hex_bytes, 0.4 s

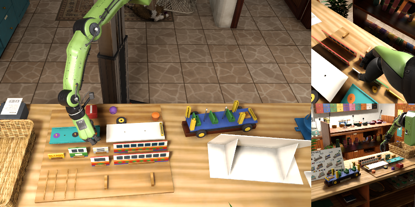R -218 1023 797, 20 90 38, 31 31 -90, 21, tips 15 29 124, 23 65 125, 6 65 125, -10 40 66. Base. Camera 1172, 3 72 70, 100 -4 0

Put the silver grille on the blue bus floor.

800800800800800800C8B800800800800800800800800800800800800804800801
